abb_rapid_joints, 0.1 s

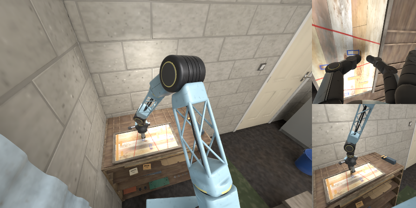R joints -14 38 16 114 -47 19 58, 669 282 84, 27 5 -96, 94 19 28, 13, tips 0 -20 175, 30 123 159, 0 17 178, -30 125 157. Torso joints 571. Base. Camera 27 199 885, 79 -4 -61, -5 -100 0
MoveAbsJ [-14.2,38.2,15.5,113.9,-47.2,18.9,57.8], vmax, fine, tool0;
g_MoveTo 13.3;
Set_thumb [0.0,-20.0,175.4];
Set_index [30.3,122.9,158.7];
Set_middle [0.0,16.6,177.8];
Set_ring [-30.3,124.9,156.8];
Set_torso [570.6];
Set_base [0.0,0.0,0.0];

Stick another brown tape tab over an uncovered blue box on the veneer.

MoveAbsJ [-7.4,41.6,23.7,109.1,-37.9,28.9,46.3], vmax, fine, tool0;
g_MoveTo 13.6;
Set_thumb [0.0,-19.8,175.3];
Set_index [30.3,125.3,156.3];
Set_middle [0.0,16.3,177.8];
Set_ring [-30.3,124.8,156.9];
Set_base [-0.1,0.0,0.0];
